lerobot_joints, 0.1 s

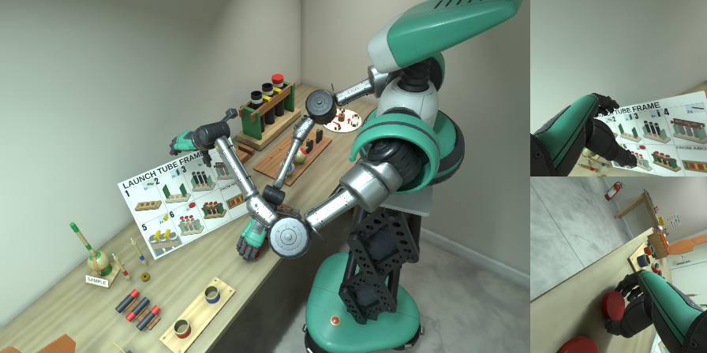R joints 72 -21 -130 53 -112 15 -173, 389 261 17, 31 0 -95, 1 100 0, 53, tips 15 12 125, 21 79 126, 4 79 125, -12 76 122, -27 78 109. L joints 52 47 -37 101 52 -68 27, 582 197 352, 19 -15 -97, -96 20 -21, 93, tips 15 7 124, 21 -100 125, 4 -101 125, -12 -101 122, -28 -101 104. Torso joints 435. Base. Camera 34 875 1057, 30 -65 -70, -93 -36 -6
{"right_j1.pos": 71.8, "right_j2.pos": -20.6, "right_j3.pos": -129.6, "right_j4.pos": 52.9, "right_j5.pos": -111.9, "right_j6.pos": 15.1, "right_j7.pos": -173.4, "right_grip.pos": 55, "right_thumb_x.pos": 14.9, "right_thumb_y.pos": 11.5, "right_thumb_z.pos": 124.7, "right_index_x.pos": 21.2, "right_index_y.pos": 79.4, "right_index_z.pos": 125.9, "right_middle_x.pos": 4.3, "right_middle_y.pos": 78.8, "right_middle_z.pos": 125.5, "right_ring_x.pos": -12.5, "right_ring_y.pos": 75.9, "right_ring_z.pos": 121.8, "right_little_x.pos": -27.2, "right_little_y.pos": 78.1, "right_little_z.pos": 108.9, "left_j1.pos": 51.8, "left_j2.pos": 46.6, "left_j3.pos": -36.9, "left_j4.pos": 101.2, "left_j5.pos": 51.7, "left_j6.pos": -68.1, "left_j7.pos": 26.6, "left_grip.pos": 97, "left_thumb_x.pos": 14.8, "left_thumb_y.pos": 7.1, "left_thumb_z.pos": 124.3, "left_index_x.pos": 21.2, "left_index_y.pos": -100.3, "left_index_z.pos": 125.2, "left_middle_x.pos": 3.8, "left_middle_y.pos": -100.9, "left_middle_z.pos": 125.4, "left_ring_x.pos": -12.4, "left_ring_y.pos": -101.3, "left_ring_z.pos": 121.6, "left_little_x.pos": -27.6, "left_little_y.pos": -100.6, "left_little_z.pos": 104.3, "t1.pos": 434.7, "forward.pos": 0.0, "left.pos": 0.0, "turn_left.pos": 0.0}

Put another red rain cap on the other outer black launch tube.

{"right_j1.pos": 71.8, "right_j2.pos": -20.5, "right_j3.pos": -129.7, "right_j4.pos": 53.0, "right_j5.pos": -112.2, "right_j6.pos": 15.3, "right_j7.pos": -173.2, "right_grip.pos": 37, "right_thumb_x.pos": 15.9, "right_thumb_y.pos": 25.9, "right_thumb_z.pos": 123.2, "right_index_x.pos": 21.1, "right_index_y.pos": 74.0, "right_index_z.pos": 124.9, "right_middle_x.pos": 4.3, "right_middle_y.pos": 73.2, "right_middle_z.pos": 124.6, "right_ring_x.pos": -12.5, "right_ring_y.pos": 74.3, "right_ring_z.pos": 121.8, "right_little_x.pos": -27.3, "right_little_y.pos": 75.1, "right_little_z.pos": 109.4, "left_j1.pos": 51.8, "left_j2.pos": 46.6, "left_j3.pos": -36.9, "left_j4.pos": 101.2, "left_j5.pos": 51.7, "left_j6.pos": -68.1, "left_j7.pos": 26.6, "left_grip.pos": 97, "left_thumb_x.pos": 14.8, "left_thumb_y.pos": 7.0, "left_thumb_z.pos": 124.3, "left_index_x.pos": 21.2, "left_index_y.pos": -101.1, "left_index_z.pos": 125.1, "left_middle_x.pos": 3.9, "left_middle_y.pos": -101.4, "left_middle_z.pos": 125.4, "left_ring_x.pos": -12.4, "left_ring_y.pos": -101.5, "left_ring_z.pos": 121.6, "left_little_x.pos": -27.5, "left_little_y.pos": -100.8, "left_little_z.pos": 104.5, "t1.pos": 434.6, "forward.pos": 0.0, "left.pos": 0.1, "turn_left.pos": 0.0}
